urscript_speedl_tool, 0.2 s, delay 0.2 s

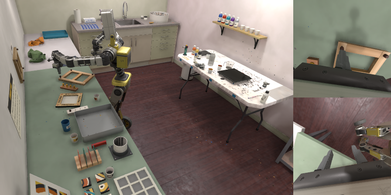R -514 986 2172, 0 100 -1, 95 0 -30, 60. L -837 1013 1869, -1 100 0, 29 0 96, 0. Base. Camera 1097, 3 56 83, 100 -6 0

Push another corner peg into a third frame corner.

speedl(in_tool([0.000, 0.000, 0.000, 0.00, 0.00, 0.00]), a=5) # right
rq_move(117) # right
speedl(in_tool([-0.002, -0.006, 0.030, -0.01, -0.04, 0.00]), a=5) # left
rq_move(255) # left
set_base([0.000, 0.000, 0.00])
